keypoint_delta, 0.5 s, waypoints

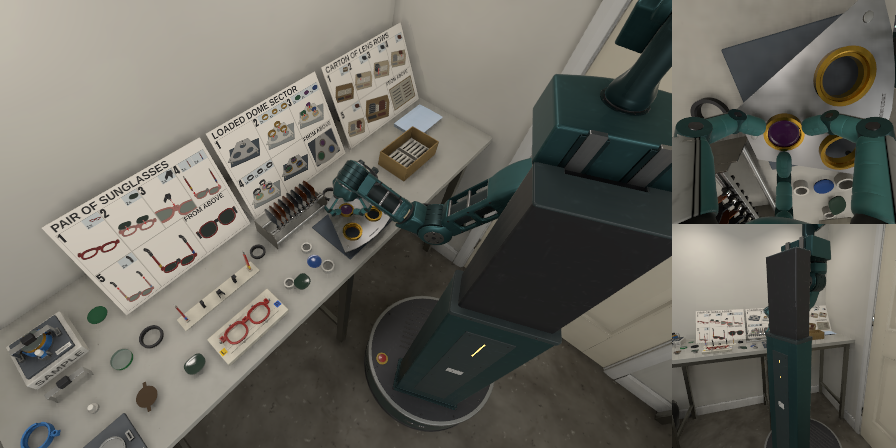R 51 920 699, 0 100 0, 5 0 -100, 45, tips 0 -31 136, 26 15 137, -27 15 136. Base. Camera 965, 2 82 57, 100 -2 0

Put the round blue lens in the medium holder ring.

R485464475490501504510501497t500500500i501500500m500500500 B500500500
